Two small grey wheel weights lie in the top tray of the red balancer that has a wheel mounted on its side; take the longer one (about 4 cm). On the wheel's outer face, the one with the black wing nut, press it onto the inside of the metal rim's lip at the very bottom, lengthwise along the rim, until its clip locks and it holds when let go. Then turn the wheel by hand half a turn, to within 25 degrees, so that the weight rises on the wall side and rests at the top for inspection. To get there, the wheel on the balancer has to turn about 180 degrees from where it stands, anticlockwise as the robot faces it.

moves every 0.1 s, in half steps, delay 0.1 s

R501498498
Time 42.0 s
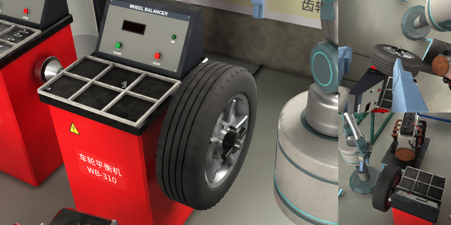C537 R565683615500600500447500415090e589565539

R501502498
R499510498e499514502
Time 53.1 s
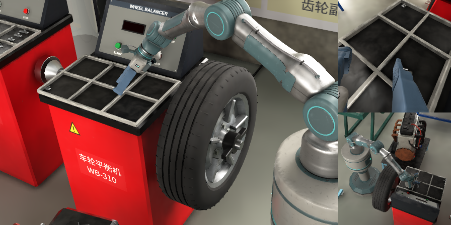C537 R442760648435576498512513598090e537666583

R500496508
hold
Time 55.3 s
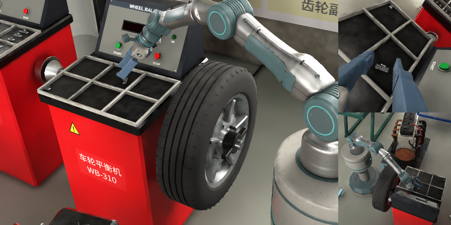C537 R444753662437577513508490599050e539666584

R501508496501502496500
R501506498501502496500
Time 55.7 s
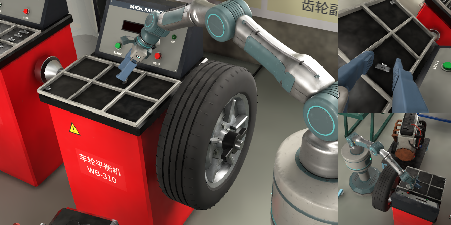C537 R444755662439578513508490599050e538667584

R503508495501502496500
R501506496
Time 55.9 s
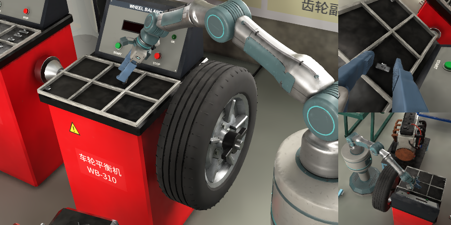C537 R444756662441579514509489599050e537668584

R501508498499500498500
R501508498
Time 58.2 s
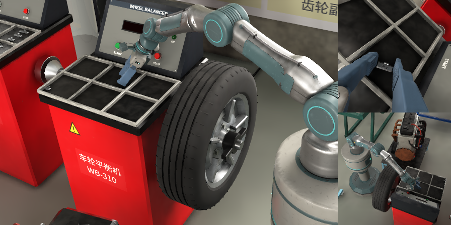C537 R443761662442581514509489599041e536671584

hold
R501500498
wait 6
R501492498
R501482498
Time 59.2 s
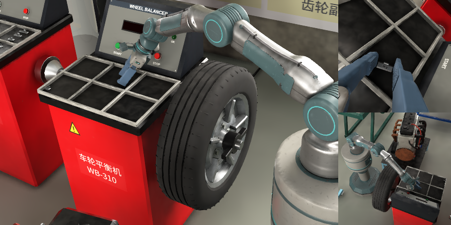C537 R444761662442581514509489599041e536671584

R501468498
R505458495
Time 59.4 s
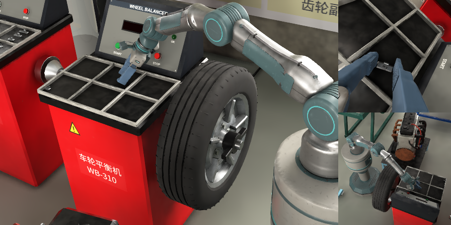C537 R443759662442581514509489599041e537670584

R516458483497496503500
R529460469491492505500
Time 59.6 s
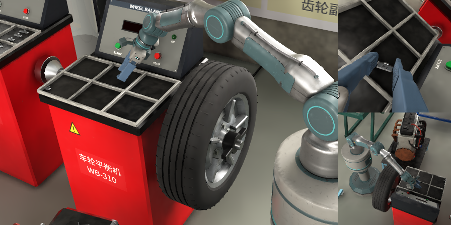C537 R445754661442580512508490599041e538665583

R545456454487490506500
R557448444487490506500
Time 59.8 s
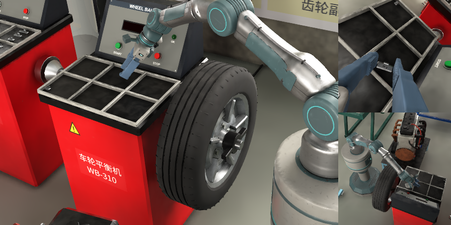C537 R449750656439579507504495600041e541658582

R567444435487490506500
R572448432485488506500
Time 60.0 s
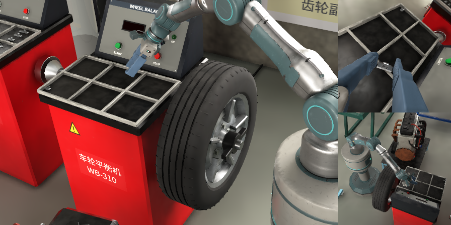C537 R456744649437578502501499600041e546648580

R574454429485490506500
R574458429487492506500
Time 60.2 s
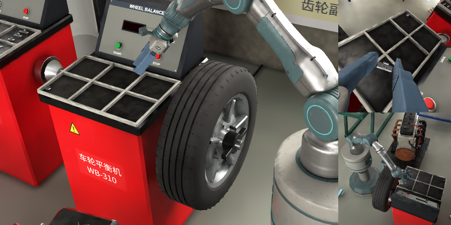C537 R464739642435576495498504600041e552639577

R573460427489492505500
R574464425488492503500
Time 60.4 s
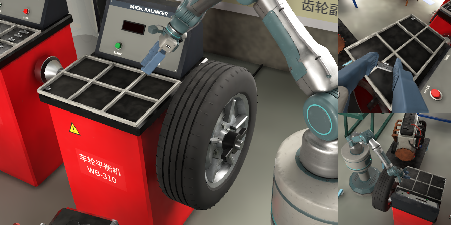C537 R472735634433574491495508600041e557632573

R574468423487494504500
R574472423489496505500
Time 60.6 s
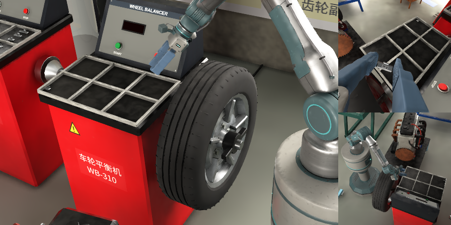C537 R480732626432572487493512599041e562625570

R575476421489496505500
R575478419488496503500
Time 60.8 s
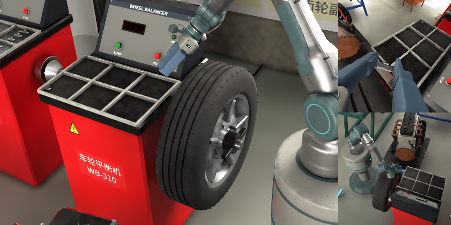C537 R488729618431570484492515598041e567620565

R573484419488496503500
R571488420490498503500
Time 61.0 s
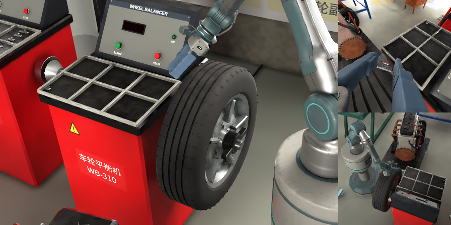C537 R496727609430568480491519598041e572615561

R570492418490500503500
R572498415490500503500
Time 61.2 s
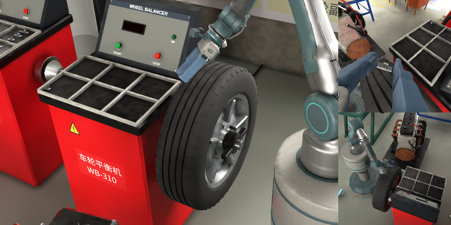C537 R503727600429567479491522597041e576611557

R572504417490500503500
R573510419490502501500
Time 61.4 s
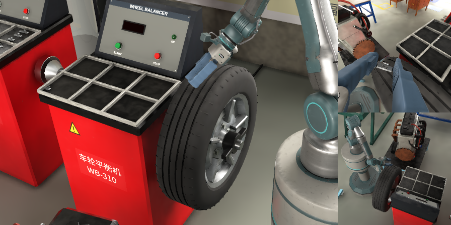C537 R511727591427565477492525596041e580608553

R572522424489506499500
R572536430491508498500
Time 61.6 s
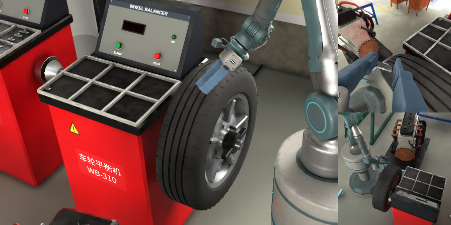C537 R518729583427564476494529596041e583607551

R571552443491508496500
R569566456490510493500
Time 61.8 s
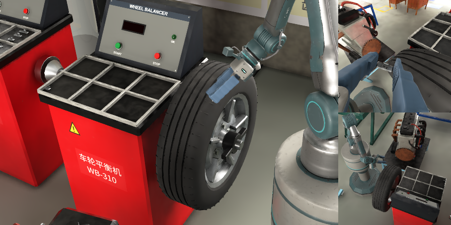C537 R526735576426563477498532595041e585607553

R561580474491512490500
R551590490493512490500
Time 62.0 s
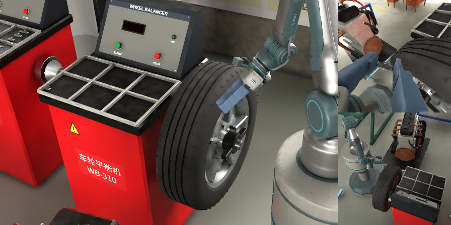C537 R533743573427565478503535594041e587611559

R539596499493512491500
R529600506494512493500
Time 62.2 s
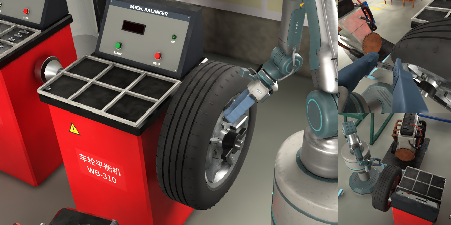C537 R537754573428566479508538592041e587618570

R518602512496512495500
R510602512499512496500
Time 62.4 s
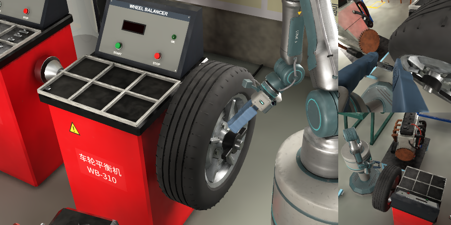C537 R539766574428566481512540591041e587628581

R501602510500512500500
R493602512502512501500
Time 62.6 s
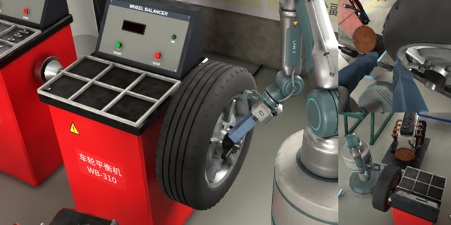C537 R539777575427566484516540590041e586639591

R489602513509514502500
R489600513513516501500
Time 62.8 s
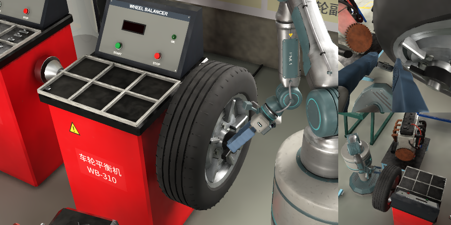C537 R538789577425566489520539590041e584652598

R492600517515518500500
R496600522518518499500
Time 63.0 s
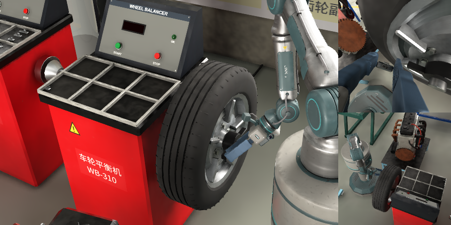C537 R537800579425566497526534590041e581665603

R502600529522516498500
R507600531526516495500
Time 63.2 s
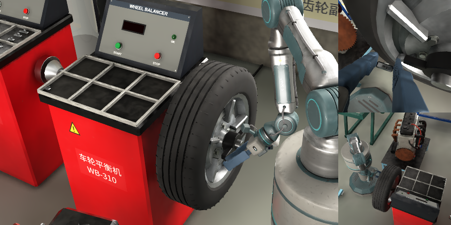C537 R537812582425566506531527591041e580678606

R513596538527518494500
R517592545530518496500
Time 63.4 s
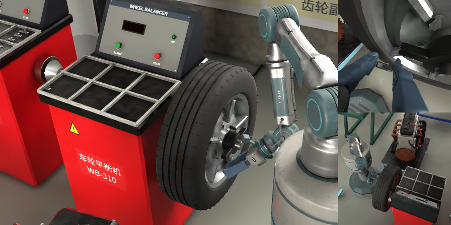C537 R538823585427566517537517591041e578691608

R520586555532516497500
R520574563533516499500
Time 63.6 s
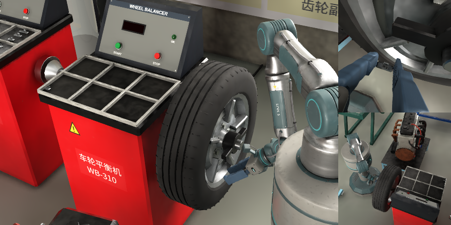C537 R540833591429565529543506590041e579703608

R518556565530516504500
R514538565525514508500
